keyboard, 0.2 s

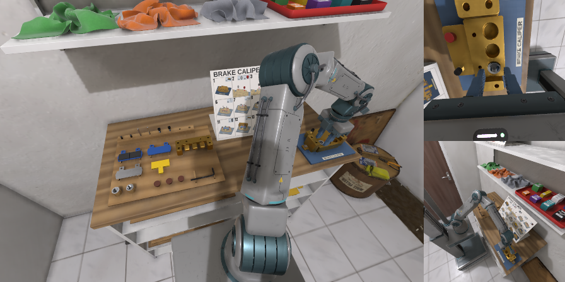R 459 541 486, 1 100 0, 26 0 -97, 34. Base. Head -15 49. Camera 611, 0 75 66, 100 0 0

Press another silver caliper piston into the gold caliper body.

> a33 r13 s5 q3 z7
